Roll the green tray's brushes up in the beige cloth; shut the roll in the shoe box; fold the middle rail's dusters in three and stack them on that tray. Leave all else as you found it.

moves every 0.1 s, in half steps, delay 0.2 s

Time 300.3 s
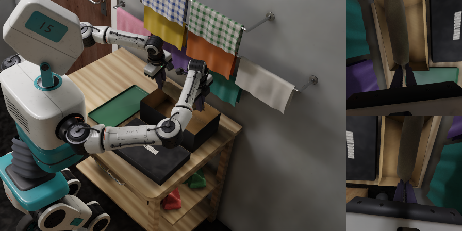C544 R553827600516597520561474575005e518779518 L512827633516597520438526426010e429768640

R513558517500500500500 L516558515
R513562518 L515560518
R514566520 L515562518
R513564518499500503500 L515560516498500501500
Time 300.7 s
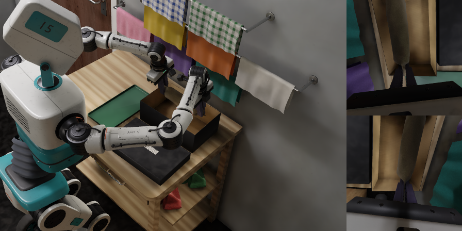C544 R556839604517597519561474575005e518784521 L515840637516597520439526425010e431776641

R509558514e500518517 L512556510
R504548505496500501500 L506546504497500503500
R497538499497500503500 L499536496495500504500
R493532494495500504500 L495530491494500502500
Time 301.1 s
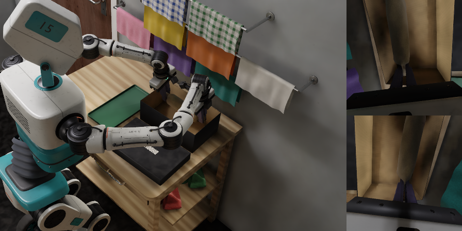C544 R558852606515597518562477575005e519789525 L517852640515597518438524425010e433784639

R490528491495500504500 L494528489494500502500e501508502
R487526488493500505500 L491524486495500504500
R485526484494500507500 L489522483495500504500
R485522484496500506500 L487522482493500505500
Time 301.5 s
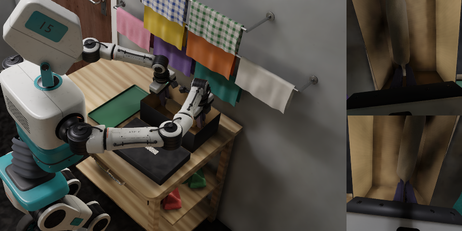C544 R556858604512598514562482576005e519791526 L516858638512598515438519424010e434786639

R485520482496500506500 L485520482493500505500
R485518484495500504500 L487516483495502504500
R487516488495500504500 L490514485495500504500
R490512491495500504500 L491512488495500504500
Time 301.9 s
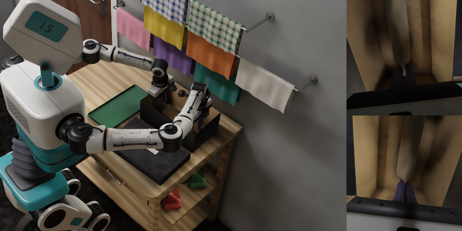C544 R553862601509599510563486576005e519793524 L513863634509599511437514424010e433789640

R493510492495500504500 L495510491495500504500
R496510495497500503500 L498508494
R497510499499500503500 L498508494496500501500
hold
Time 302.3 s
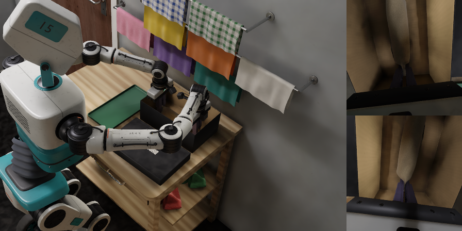C544 R552865599507600507563490577005e519794525 L512865632506600508437510423010e434791639

R498502501
hold
hold
R498500501499500503536 L500500500500500500531
R497500499499500503538 L500498500500500500534
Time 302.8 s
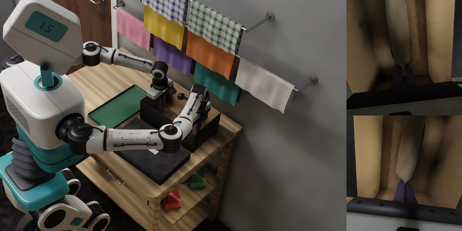C544 R552866599506600507563491577005e519794525 L511866632506600507437509423010e434791640

R499494498 L498494501
R503484497500500500540 L496484501500500500536
R507464495502500499537 L495464504502500499500
R507446495503500497519 L496444506503500497500
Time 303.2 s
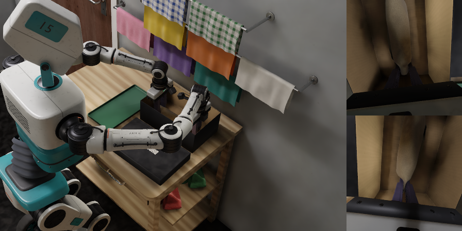C544 R552864599505600506563492577030e519794525 L511864632506600507436509423046e433790640

R506430493505500496500e500466483 L494430507505500496503e486454518
R506422493507500495500 L492424507507500495505e484444515
R506420493507500495500 L491420505507500495500e483448513
R508422493506500493506 L491420504507500495504e485454510
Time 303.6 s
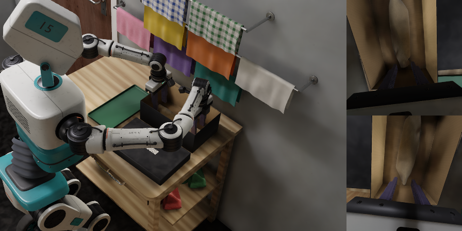C544 R553850597508599510563487577049e519787521 L510850633509599511437514424051e431781644

R507426491506500493500 L488426502507500495500e482454509
R505434485507500495500 L486436503507500495500
R503460490 L490460502
hold
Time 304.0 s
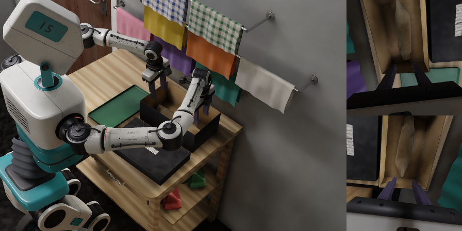C544 R555834595512598515562480576055e518782517 L507834634513598516437521425055e427771646

L500502500500500500500
hold
hold
hold
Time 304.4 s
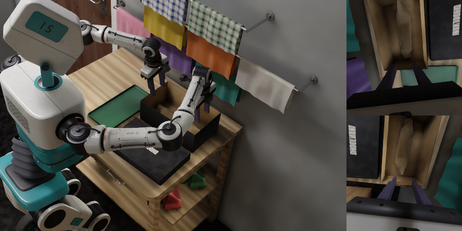C544 R555832595512598516562480576055e518781516 L507832634514598516438521425055e426770647

hold
R488502464499500498500 L470502482
R479502429499500496500 L439502463501500502500
R478500412499500496500 L425500455503498503500
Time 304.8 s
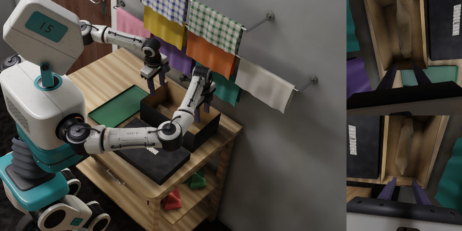C544 R554833592513598515562480576055e518782513 L505833633513598516438521425055e425769649

R478502412499500496500 L424502458e475480524
R476504415 L425504460501500504500e475478520
R475504416497500499500 L424504458501500504500e480480514
R476504415497500499500 L425504455501500504500e484482508
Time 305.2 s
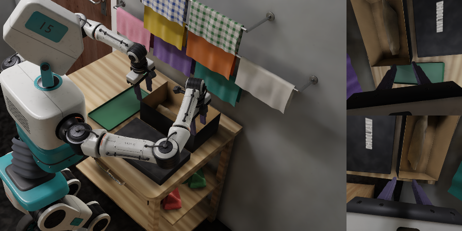C544 R549833573516598515562478576055e514784494 L488833623512598518438522425055e419765655

R475506417497500499500 L430506456501500504500e487484505
R470516432 L443516455
R465528447 L455528455
R466536455 L462536457
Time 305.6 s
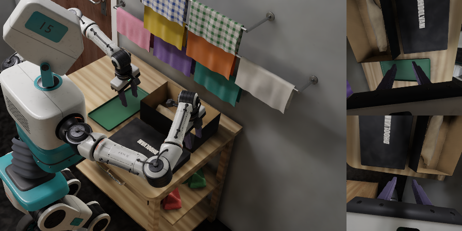C544 R543835556518597514561478576055e507787478 L474835614511597520437522425055e416761656

R467538459 L465538458
R473546468 L472546466
R481558477 L481556477e516518492
R485564482 L485562484e516520492
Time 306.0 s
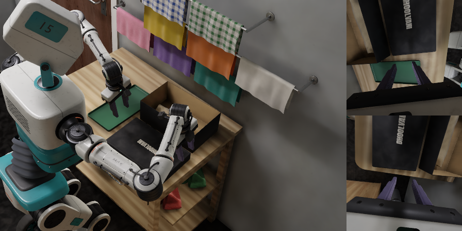C544 R536844547518597514561478576055e500791468 L467844605511597520437522425055e419764654

R487560483 L487562483
R492548490 L493550488
R495536498 L498536494
R496530501 L502530499
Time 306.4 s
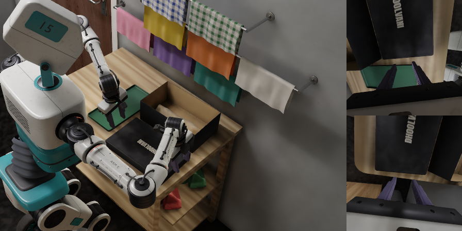C544 R534856544517598514561479576055e497792464 L464856601510598520437522425055e423769652

R497530503 L502530499
R499530503 L504530499
R498528501 L503528497
R498518501 L502516499
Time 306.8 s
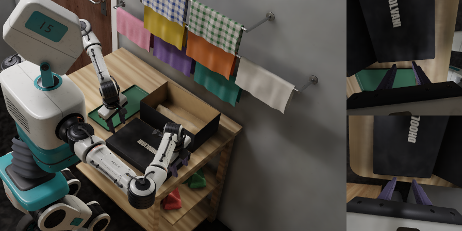C544 R533863545517598513561479576055e497793465 L464863601510598519437521425055e425773651

L500504500
hold
L500500500
hold
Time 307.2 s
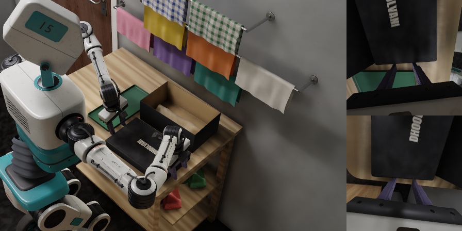C544 R533865545517598513561479576055e497793465 L465865601510598519437521425055e425774651

R497498503 L504500499
R495498504 L505500496
R494500507 L506500493
R494500507 L506500493
R493500505 L506500493
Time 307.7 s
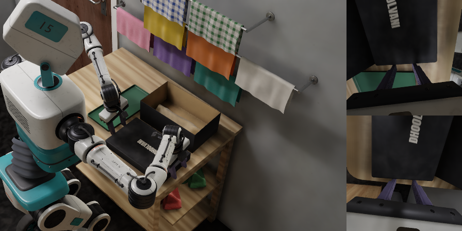C544 R532865545517598514561479576055e497793465 L466865600510598519437521425055e426774650

R492500507 L508500493
R492502507
hold
hold
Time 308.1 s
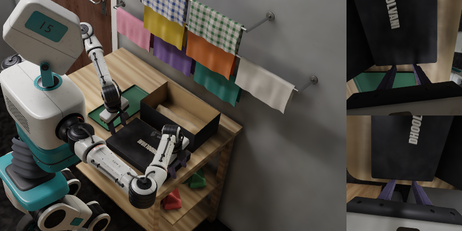C544 R532865545518598513561479576055e498793465 L466865600509598520437521425055e426774649

R494498507 L506498493
R494494507 L506494493
R493484505 L507484495
R493474505 L507470495
R493462505 L507458495
R493450505 L507448495
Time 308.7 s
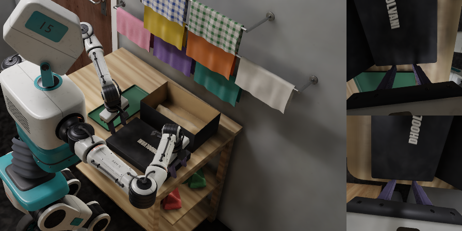C544 R532863545518598513561479576055e497793465 L466863600509598520437521425055e426773650

R493442505 L505440496
R494436507 L505434496
R495432508 L507430497
R497430508 L508428499
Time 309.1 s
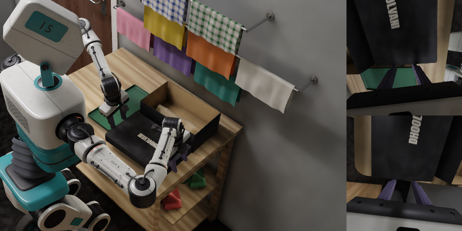C544 R532851545518598513561479576055e498792465 L466852600510597520437522426055e423767651

R500436513 L512432504
R505446519 L517442511
R513458529 L525456521
R524470542 L535468532
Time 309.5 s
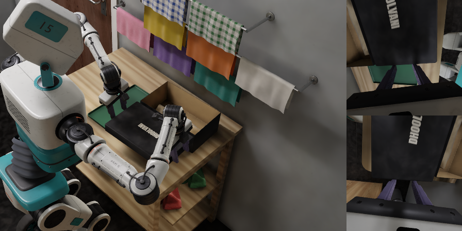C544 R533837547518598513561479576055e501790469 L467838602510597520437522426055e420762651

R534482556 L545480545
R539490564 L550490554
R543496569502500499500 L555496561
R546500572 L558498564
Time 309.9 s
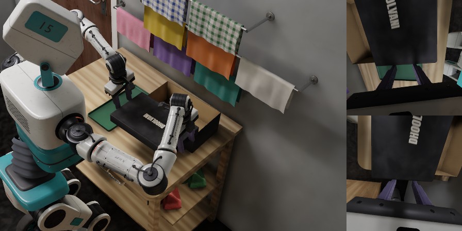C544 R540832555517598513561479576055e508788480 L473832610509598520437521426055e418763654

R547500574 L558498564
R547500574 L556498562
R544500571 L555500561
R542502567 L553502557
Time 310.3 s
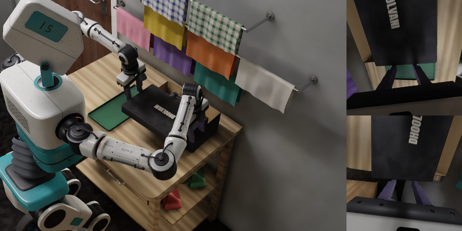C544 R551831570518598513562479576055e515787495 L484832625509598520437521425055e418767657

R539502562 L549502552
R532504556 L545502545
R525506548 L537504535
R519508538 L531506525
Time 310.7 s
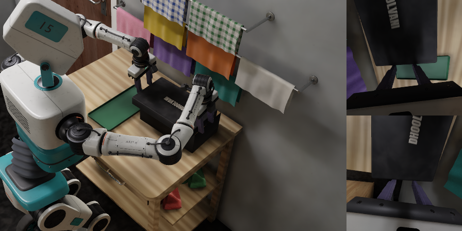C544 R560832582518598513562479576055e518786510 L494832638509598519437521425055e420770656

R511508530 L525508516
R507508523 L519508510
R500508517 L513506501
R495506510 L509504496
